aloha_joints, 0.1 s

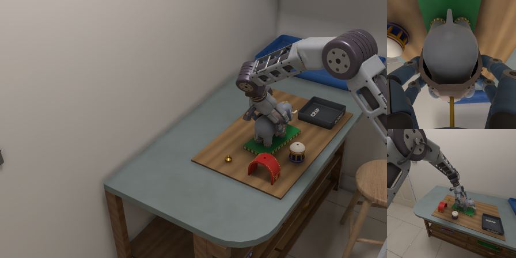R joints 11 40 86 -34 58 18, 902 -241 116, -8 -46 -88, 98 -18 0, 88, tips 18 -53 147, 18 51 147, -18 49 147, -18 -51 147. Torso joints 348. Base. Camera 244 1106 1131, 49 -66 -58, -82 -57 -5
[0.198, 0.701, 1.498, -0.586, 1.014, 0.318, 0.69, 0.018, -0.053, 0.147, 0.018, 0.051, 0.147, -0.018, 0.049, 0.147, -0.018, -0.051, 0.147, 0.348, 0.000, 0.000, 0.000]

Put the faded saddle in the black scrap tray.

[0.198, 0.660, 1.469, -0.563, 1.071, 0.273, 0.58, 0.018, -0.041, 0.147, 0.018, 0.029, 0.146, -0.018, 0.028, 0.146, -0.018, -0.028, 0.146, 0.348, 0.000, 0.000, 0.000]
